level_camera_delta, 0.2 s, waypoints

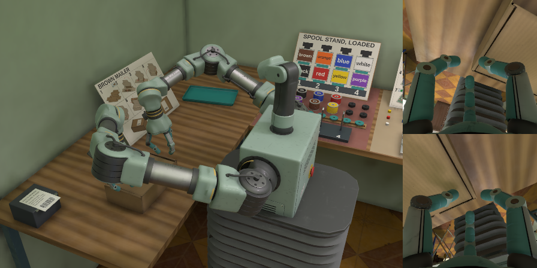R -145 890 1299, 19 98 2, 97 -19 15, 44, tips 0 -30 146, 25 15 146, -26 15 146. L -271 885 1087, 10 98 -17, -41 20 89, 37, tips 0 26 146, 24 -13 147, -23 -14 147. Base. Camera 1817, -1 54 84, 100 1 0

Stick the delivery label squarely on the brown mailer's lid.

R488490511501516505493t500503499i496497499m504497499 L457503483527520503494t500497500i496502499m504503499 B500500500
